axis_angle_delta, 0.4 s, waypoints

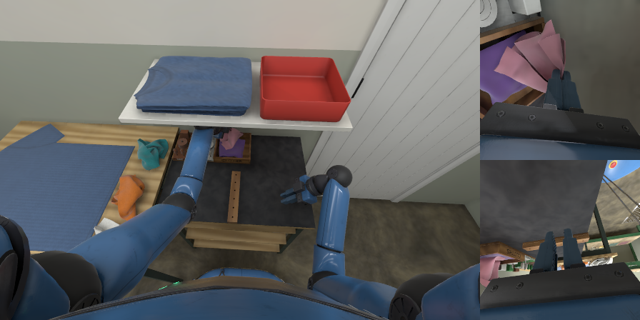R 430 -157 89, 0 60 -80, -100 0 0, 15. L 769 103 128, 68 -25 -69, 65 -25 72, 4. Head 3 54. Camera 103 4 794, 58 3 -81, 5 -100 0

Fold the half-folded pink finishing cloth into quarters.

right position: 0.0 0.0 0.0; rotation: -0.88 -0.41 -0.23 0.2
left position: -0.1 -0.2 0.3; rotation: 0.79 0.62 0.00 0.2; gripper: 0.0
head: 0.1 0.0
